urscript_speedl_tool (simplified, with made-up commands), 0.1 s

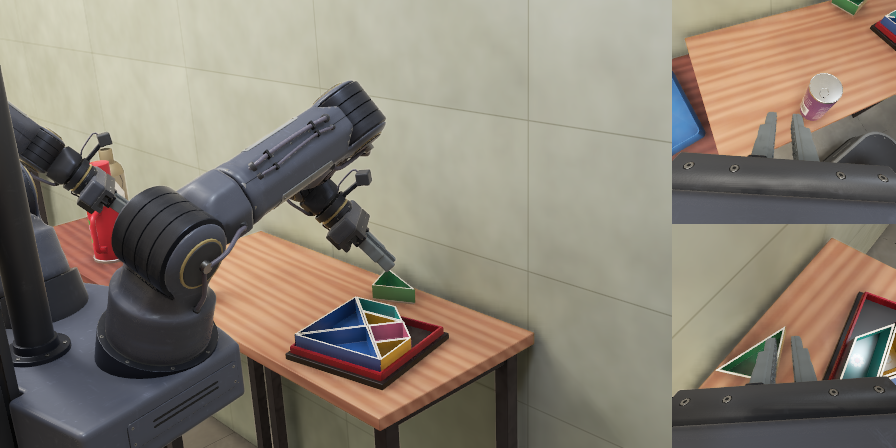R 49 610 1482, 66 74 -9, -13 0 -99, 16. L -427 536 1615, 69 71 16, 22 0 -98, 16. Camera 1375, -2 34 94, 100 7 0

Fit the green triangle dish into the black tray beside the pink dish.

right: speedl(in_tool([-0.039, -0.035, 0.013, -0.41, 0.03, 0.41]), a=5)
right: rq_move(218)
left: speedl(in_tool([0.000, 0.000, 0.000, 0.00, 0.00, 0.00]), a=5)
left: rq_move(218)
